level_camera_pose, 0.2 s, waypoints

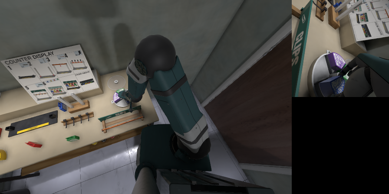R -139 735 382, 13 95 27, -91 0 41, 30, tips 15 15 124, 15 75 126, 6 44 63. Base. Head 2 62. Camera 804, 0 88 47, 100 0 0
R465684346513595527409500541030t500500500i500500500m500500500 B500500500 E500500

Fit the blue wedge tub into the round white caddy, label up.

R465684346512596527409499542015t501510499i501490499
